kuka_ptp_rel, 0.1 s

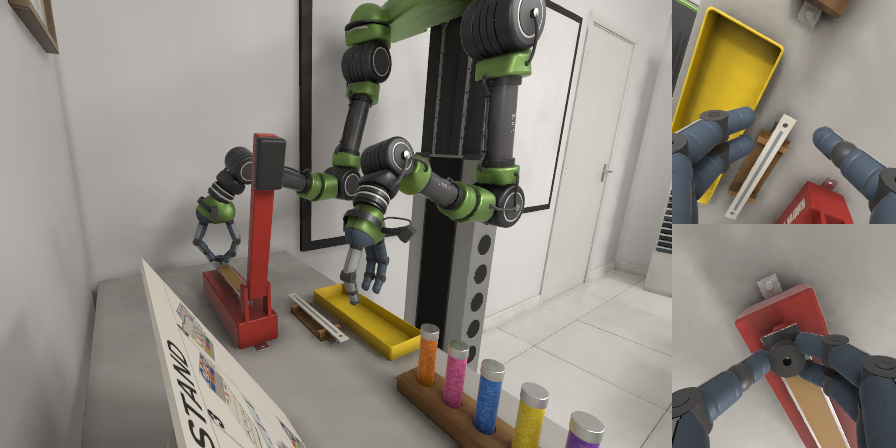R joints -12 10 98 -20 -73 -150, 578 -152 902, -1 0 -100, -95 31 1, 17, tips 0 -17 144, 12 17 147, -12 18 147. L joints -3 -14 127 -17 -77 -156, 422 236 928, -1 0 -100, 92 39 0, 42, tips 0 30 146, 12 -29 147, -12 -29 147. Torso joints 683. Base. Camera 764 662 1176, -53 -81 -23, -84 54 2

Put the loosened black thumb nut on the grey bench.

R: PTP_REL {A1 0.64, A2 -0.17, A3 0.18, A4 2.88, A5 0.94, A6 -4.24}
R: GRIP(2.3)
L: PTP_REL {A1 0.00, A2 0.08, A3 -0.08, A4 0.00, A5 -0.02, A6 -0.01}
L: GRIP(43.1)
